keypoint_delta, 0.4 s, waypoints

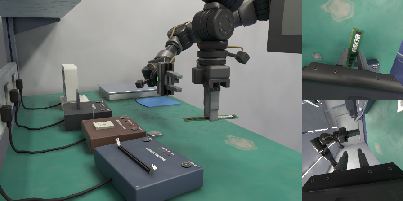R 84 144 862, 37 0 -93, 0 100 0, 30. L 144 184 642, 2 100 -1, 10 -1 -100, 29. Camera 294, 0 23 97, 100 1 0

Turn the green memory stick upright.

R510500475500500500500500500 L520478482479501514524499489
